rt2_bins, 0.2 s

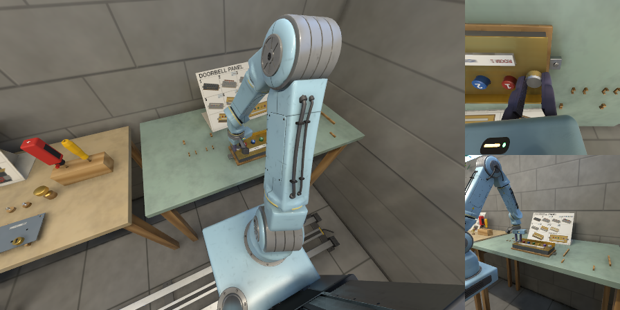R 438 -33 61, 1 0 -100, -23 97 0, 25. Base. Camera 10 157 615, 57 -23 -79, -38 -93 0

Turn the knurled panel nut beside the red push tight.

0 132 128 128 130 127 44 255 128 128 128
